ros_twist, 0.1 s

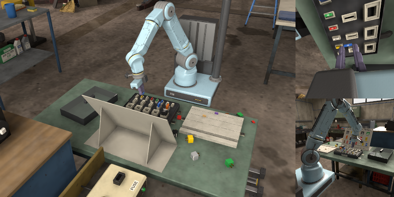R 486 -125 104, -1 21 -98, 100 0 -1, 18. Base. Camera 1688 454 941, -76 -34 -56, -41 91 -1

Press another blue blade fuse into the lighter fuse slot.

twist: {linear: {x: -0.080, y: -0.125, z: -0.057}, angular: {x: 0.69, y: 0.00, z: 0.00}}
gripper: {position: 0.000}
cmd_vel: {linear: {x: 0.000, y: 0.000}, angular: {z: 0.00}}
